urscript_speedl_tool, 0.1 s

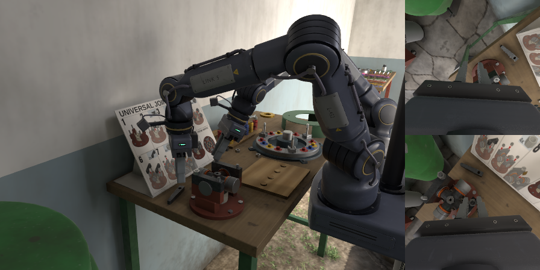R 47 385 903, -45 89 -9, -18 1 98, 18. L -55 369 726, 1 100 0, -18 0 98, 24. Base. Camera 1375, 0 34 94, 100 -1 0

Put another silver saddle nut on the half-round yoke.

speedl(in_tool([-0.010, 0.001, 0.011, 0.00, 0.00, 0.00]), a=5) # right
rq_move(255) # right
speedl(in_tool([0.000, 0.000, 0.000, 0.00, 0.00, 0.00]), a=5) # left
rq_move(200) # left
set_base([0.000, 0.000, 0.00])
